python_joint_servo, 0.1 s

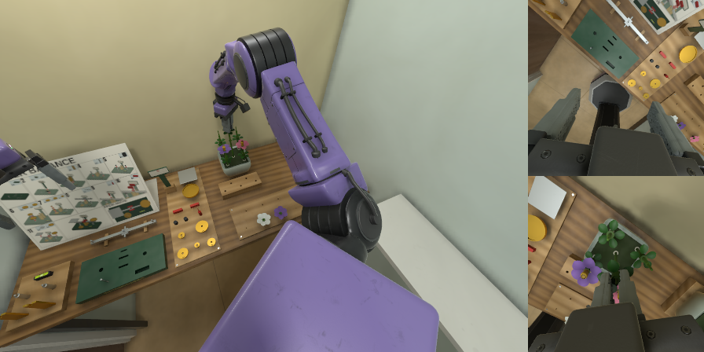R joints 130 19 -20 68 27 -65 -27, 578 -496 234, 9 2 -100, 22 -98 0, 13. L joints 141 -7 29 62 16 -96 58, 565 38 405, 0 0 -100, 0 -100 0, 94. Torso joints 829. Base. Head -55 52. Camera 93 -61 730, 35 -50 -79, -82 -57 0
right.servo_j([2.261, 0.336, -0.355, 1.183, 0.466, -1.138, -0.471])
right.gripper.move(0.013)
left.servo_j([2.461, -0.126, 0.503, 1.087, 0.285, -1.676, 1.018])
left.gripper.move(0.094)
torso.move(0.829)
base.move(0.000, 0.000, 0.000)
head.move(-0.958, 0.911)

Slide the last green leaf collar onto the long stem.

right.servo_j([2.228, 0.344, -0.345, 1.213, 0.453, -1.063, -0.506])
right.gripper.move(0.008)
head.move(-0.956, 0.911)
